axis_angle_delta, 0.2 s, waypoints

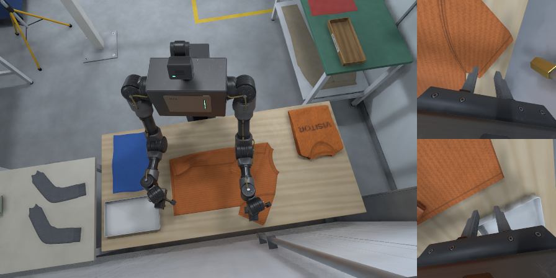R 555 -177 88, 10 1 -99, 99 -7 10, 34. L 605 334 87, 13 0 -99, 99 7 13, 36. Base. Camera 660 162 1590, -32 -6 -95, -3 100 -5

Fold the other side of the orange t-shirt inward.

right position: 1.5 1.8 -0.3; rotation: -0.05 0.41 0.91 5.5; gripper: 3.8
left position: 1.0 2.2 -0.4; rotation: -0.04 0.80 0.59 3.4
base: 0.0 0.0 0.0
